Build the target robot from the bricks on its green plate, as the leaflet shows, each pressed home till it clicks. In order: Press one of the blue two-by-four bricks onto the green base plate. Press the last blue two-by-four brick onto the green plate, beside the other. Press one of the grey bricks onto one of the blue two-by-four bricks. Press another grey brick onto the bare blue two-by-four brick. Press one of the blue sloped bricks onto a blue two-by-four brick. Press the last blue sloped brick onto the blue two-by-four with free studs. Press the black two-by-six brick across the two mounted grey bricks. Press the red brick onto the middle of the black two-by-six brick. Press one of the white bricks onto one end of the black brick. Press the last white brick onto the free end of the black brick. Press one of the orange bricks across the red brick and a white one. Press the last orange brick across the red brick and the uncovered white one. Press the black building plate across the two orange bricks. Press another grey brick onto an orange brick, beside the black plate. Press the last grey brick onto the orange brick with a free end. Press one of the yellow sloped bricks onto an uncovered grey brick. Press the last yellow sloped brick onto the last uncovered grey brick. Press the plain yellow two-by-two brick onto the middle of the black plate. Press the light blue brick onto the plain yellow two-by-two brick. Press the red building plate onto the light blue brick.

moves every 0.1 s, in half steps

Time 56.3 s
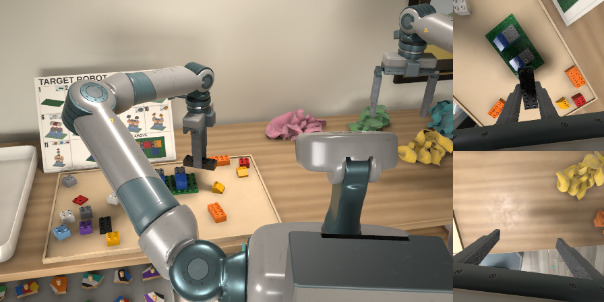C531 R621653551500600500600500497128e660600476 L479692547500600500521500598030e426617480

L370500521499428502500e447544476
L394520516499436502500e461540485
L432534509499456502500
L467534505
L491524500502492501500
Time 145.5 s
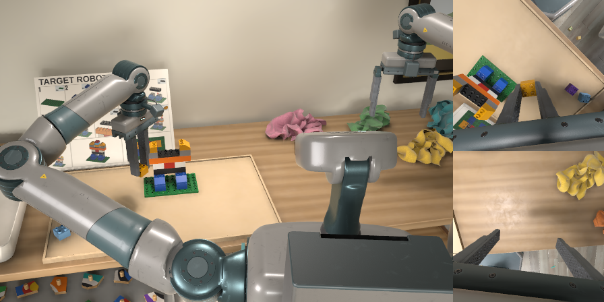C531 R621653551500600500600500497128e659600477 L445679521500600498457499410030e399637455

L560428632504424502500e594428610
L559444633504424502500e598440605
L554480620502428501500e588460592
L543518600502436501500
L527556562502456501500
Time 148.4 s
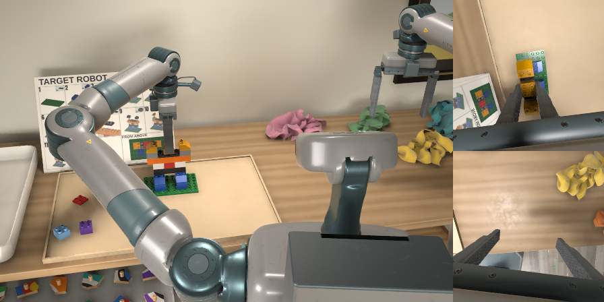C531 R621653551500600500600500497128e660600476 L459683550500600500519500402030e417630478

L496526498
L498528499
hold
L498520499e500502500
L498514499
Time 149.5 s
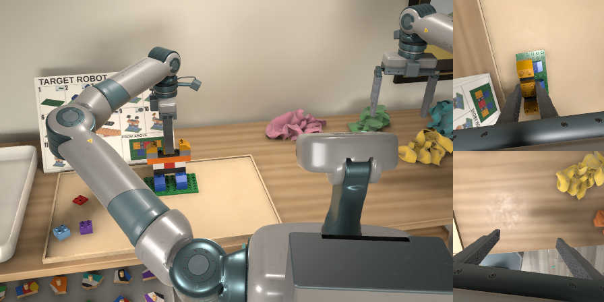C531 R621653551500600500600500497128e659600477 L459683551500600500519500402030e417630478

L498500495
L497500497
L496500498
L498502499
L502502501
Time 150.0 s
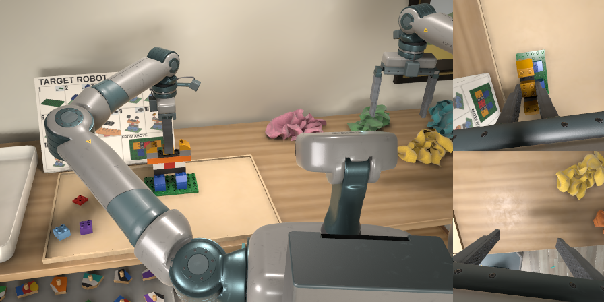C531 R621653551500600500600500497128e660600476 L459683551500600500519500402030e417630478

L503514499
L502524496
L502526496
hold
L501512498
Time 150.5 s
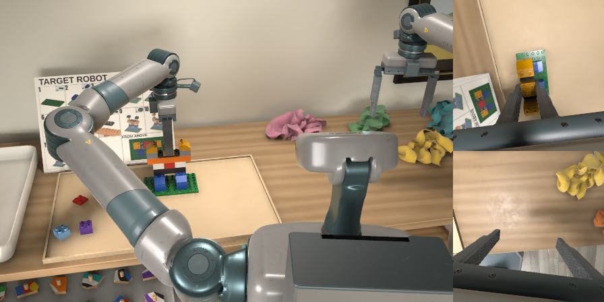C531 R621653551500600500600500497128e659600477 L459684550500600501519501402030e416630478

L501504498
hold
hold
hold
L501500498500500500516
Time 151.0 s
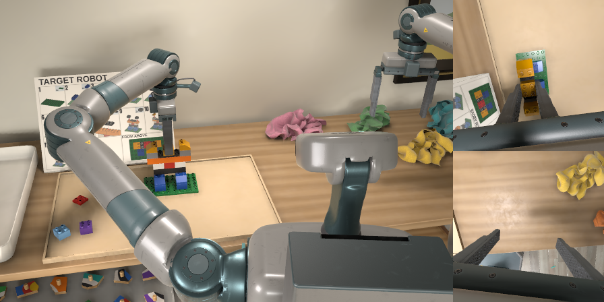C531 R621653551500600500600500497128e659600477 L459684550500600501519501402030e416631478

L501492498
L501462498
L499428493500498500500
L479414473500492500500e499466482
L453426448500484500500e477474459
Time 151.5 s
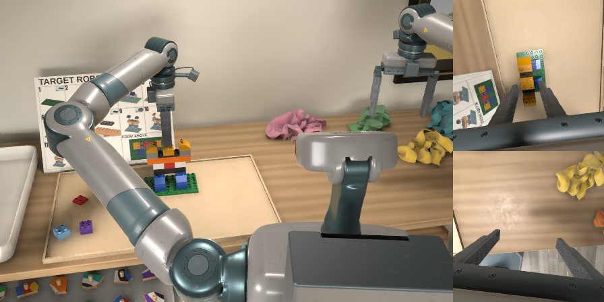C531 R621653551500600500600500497128e660600476 L458676550500600500520500402046e417627477

L419456420500478500500e444496429
L397486402500474500500e424524411
L387516390500474500500e414544398
L386540388498472499500e414562394
L389556389498472499500e420570390
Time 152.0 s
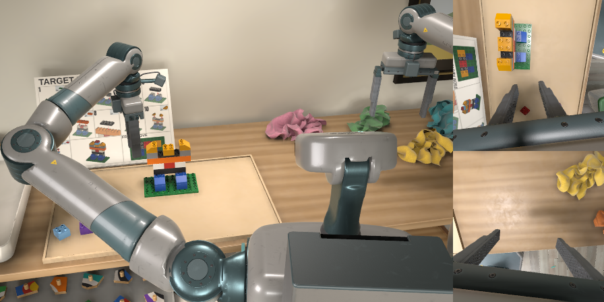C531 R621653551500600500600500497128e659600476 L439674531500600501536501407046e402632458

L391564390497472501500
L390568392497472501500
L390566392497472501500
L390566392498472499500
L390566392500472500500
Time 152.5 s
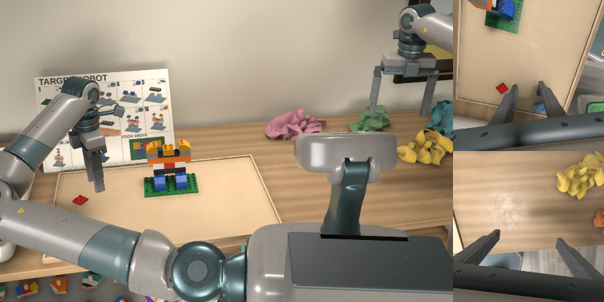C531 R621653551500600500600500497128e659600477 L414689507501600500556500417046e388649434

L391568390499472502500
L396568395499472502500
L417570415497476501500
L444566440497480501500
L471546467
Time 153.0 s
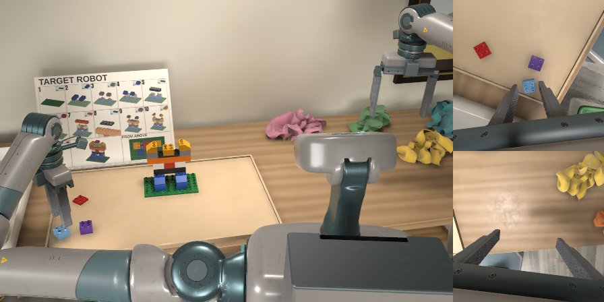C531 R621653551500600500600500497128e659600477 L396703490500600500569500428046e384667413

hold
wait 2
L501498498
hold
L501508498
L503528499
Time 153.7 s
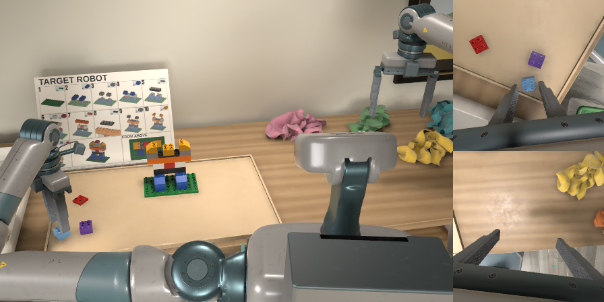C531 R621653551500600500600500497128e659600477 L395705489500600500570500429046e384669411

L503538497502502501494
L503534497
L503520497503500499490
L503506499
L503500499500500500500
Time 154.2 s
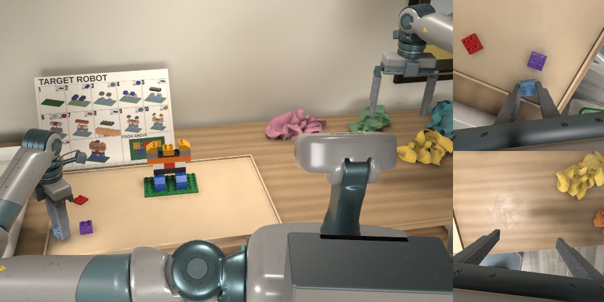C531 R621653551500600500600500497128e659600477 L395711489500600500570500429034e384671408

hold
L501496498500500500466
hold
hold
hold
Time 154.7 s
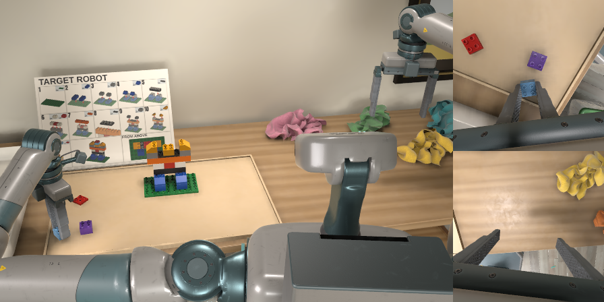C531 R621653551500600500600500497128e659600477 L395711489500600500570500429030e384670408

L503490499
L503474499
L510450507500504500500
L525424522500512500500
L550410546499520502500
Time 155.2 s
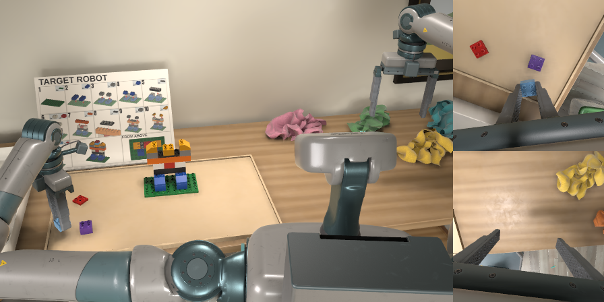C531 R621653551500600500600500497128e659600477 L397703491500600501568500426030e384668411

L574410570499524502500
L594416588499526502500e517406608
L606424597500526500500e526400614
L608424601500526500500
L608426601501526498500
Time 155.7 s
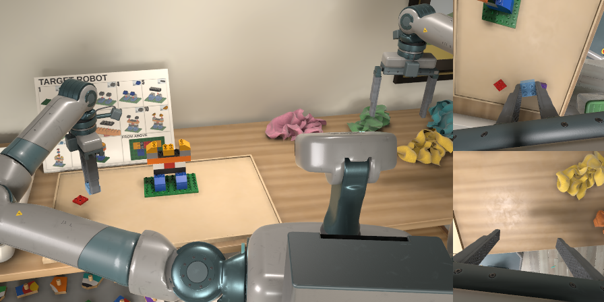C531 R621653551500600500600500497128e659600477 L416687510499600499553500415030e388650432

L608428601501528498500
L608428601501528498500
L609428603503528499500
L611430604502526501500
L613440605502526501500e589428614
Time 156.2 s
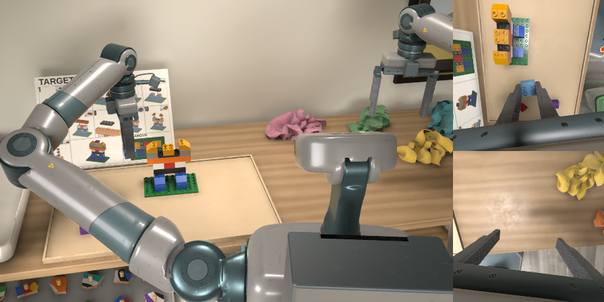C531 R621653551500600500600500497128e659600477 L438673531500600499536499407030e401633456

L617458607502526501500e596438613
L608484601503526499500e590458602
L594514588503526499500
L568534563503520499500
L538542537
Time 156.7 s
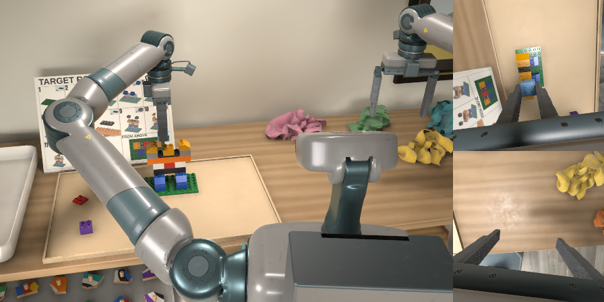C531 R621653551500600500600500497128e660600476 L456672548500600499520499402030e418625476

L516534514
hold
L501506498
hold
hold
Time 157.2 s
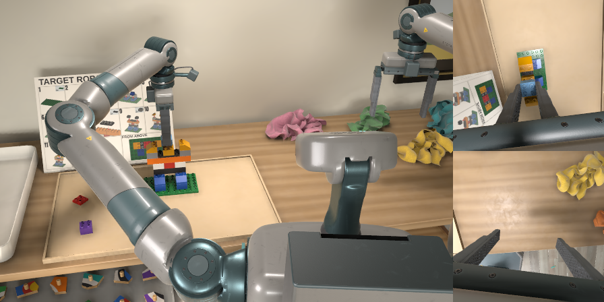C531 R621653551500600500600500497128e660600476 L458676550500600500518500402030e418627477

L503506499
L503510497500502500500
L505514498
L505512498
L505508498
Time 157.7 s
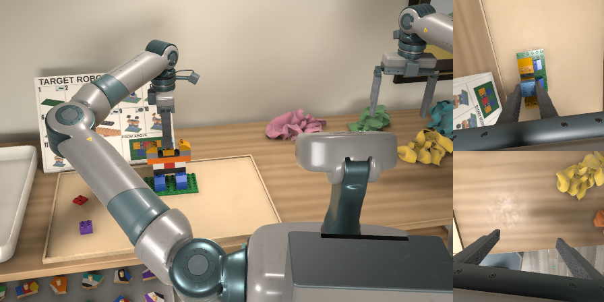C531 R621653551500600500600500497128e660600476 L459679551500600500517500402030e418628478

L506502496
L502502495
L500504496
L497514497
L499524497
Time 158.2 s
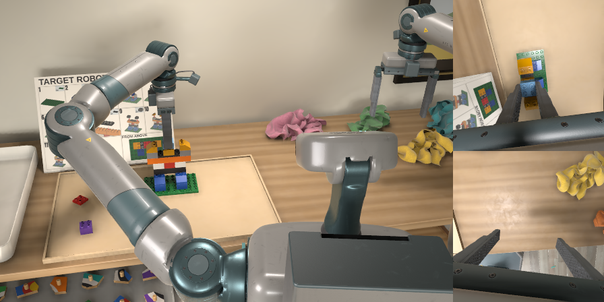C531 R621653551500600500600500497128e660600477 L459679550500600501517501402030e417628477

L498526499
L498520499497500501500
L498512499
L498504499
hold
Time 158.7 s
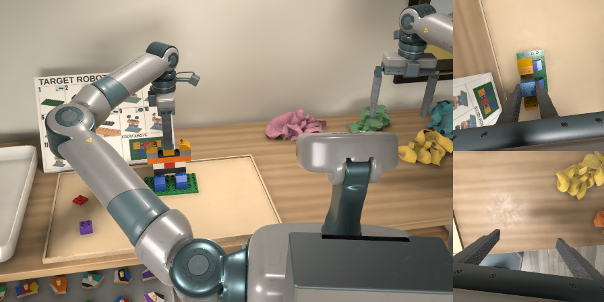C531 R621653551500600500600500497128e659600477 L459680551500600501518501402030e417629478

L499502497
hold
hold
hold
L499500497499500502516
L499494497499500502512
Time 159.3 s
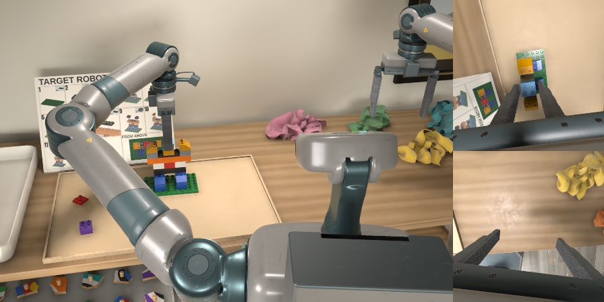C531 R621653551500600500600500497128e660600477 L459680551500600500518500402043e417629478

L499474497e512482503
L495448496500502500500
L473436486500510500500
L443440475500520500500
L404462460500528500500
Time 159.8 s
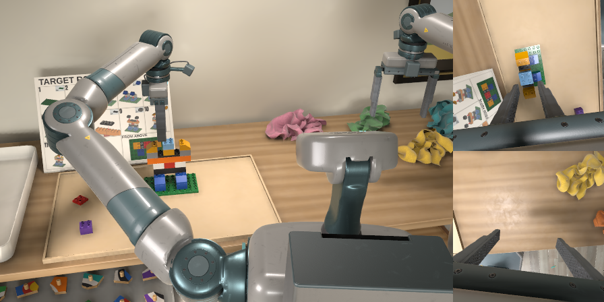C531 R621653551500600500600500497128e660600476 L453671548500600500511500401042e417625476

L376488449500534500500e440522438
L365520444500536500500e431538430
L366544442500538500500e430550427
L371568445500538500500e434558431
L377582447499538502500
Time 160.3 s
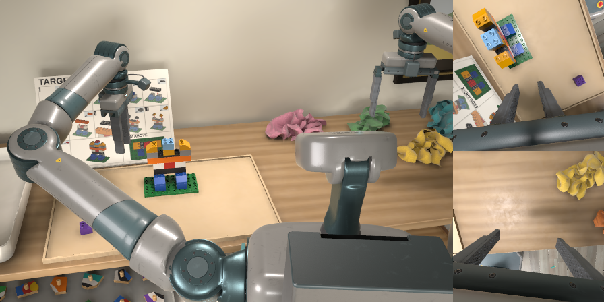C531 R621653551500600500600500497128e660600476 L426677538500600500485500401042e403633461

L380588449499538502500
L382590450499538502500
L382592450500538500500
L388592452500536500500
L410586462500532500500
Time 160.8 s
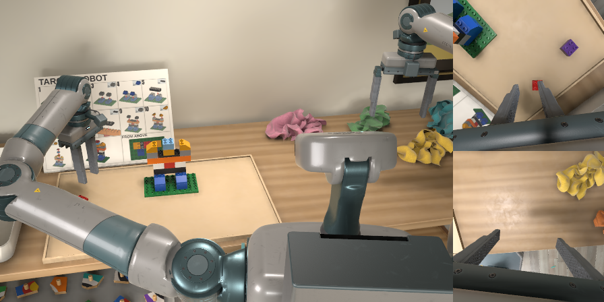C531 R621653551500600500600500497128e660600477 L405695529501600500462500408042e393647447

L440576473501526503500
L470550484501516503500
L488526492
hold
L501500498500502500500
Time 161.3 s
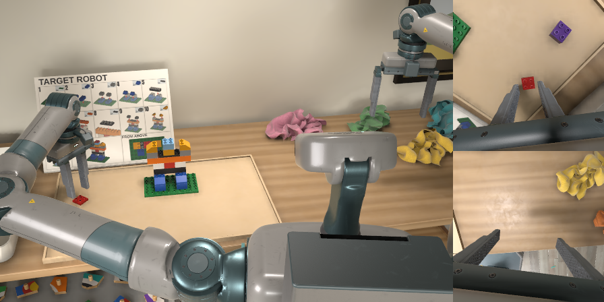C531 R621653551500600500600500497128e660600477 L396705526500600500451500413042e390652442

hold
hold
hold
L503520499
L503542499e499506497
L503546497
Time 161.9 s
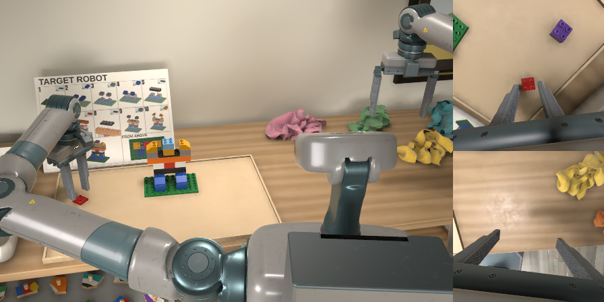C531 R621653551500600500600500497128e660600477 L397707526500600500450500413042e390653442

L503532499502500501497
L503514499
L501504498500500500497
L501500498500500500500
L503498499500500500497
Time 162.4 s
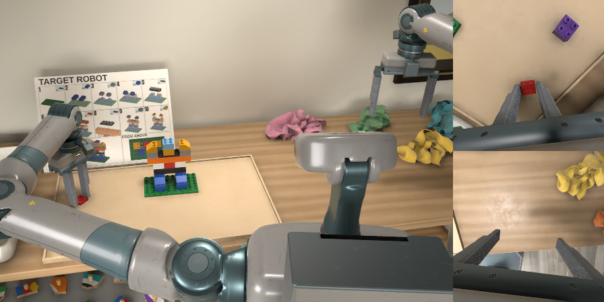C531 R621653551500600500600500497128e660600477 L397713526500600500450500413036e390654441

hold
L503496497500500500497
L501496498
L501494498
L501482498
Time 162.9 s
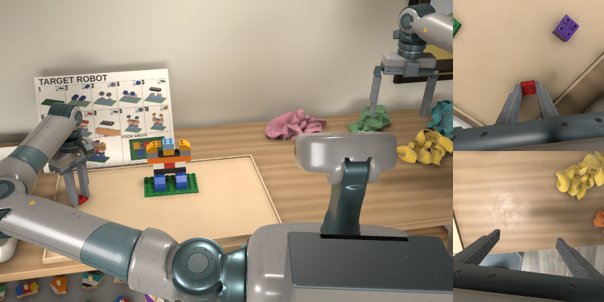C531 R621653551500600500600500497128e660600477 L397713526500600500450500413031e390654441

L504466500500498500500
L522438505500490500500
L544414515500480500500
L572402525500472500500
L594400535500466500500e532444560
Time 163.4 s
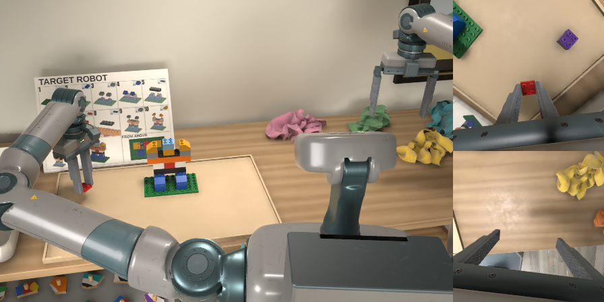C531 R621653551500600500600500497128e660600477 L402701528500600500458500409031e392650445

L608400542500464500500e540438568
L615402542500464500500e546436573
L617402543500464500500e553434574
L617404543500464500500e559432574
L618406544500464500500
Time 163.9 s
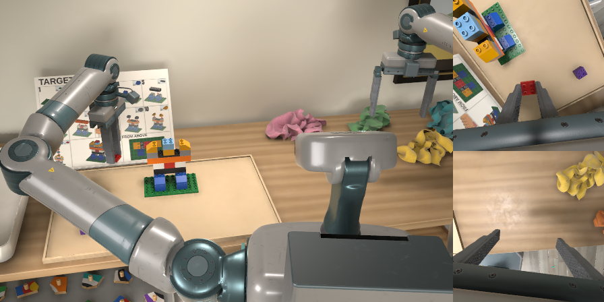C531 R621653551500600500600500497128e660600477 L422683536500600500480500402031e401637459

L622412546500464500500
L629428549500464500500
L633448550500464500500e582448576
L622480546500466500500e573462567
L600506536500468500500e557480554
